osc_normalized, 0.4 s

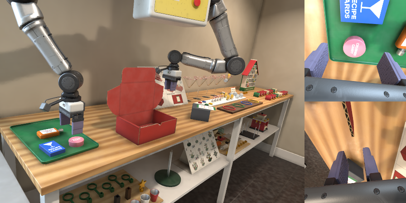R 103 -119 1053, 0 0 -100, 96 29 0, 30. L -89 433 947, 0 0 -100, 96 29 0, 92. Base. Camera -892 542 1281, 84 -47 -26, -46 -88 11

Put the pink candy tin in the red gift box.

[0.000, 0.000, 0.000, 0.000, 0.000, 0.000, 0.37, 0.032, -0.105, -0.289, 0.014, -0.001, 0.001, -0.62, 0.000, 0.000, 0.000]
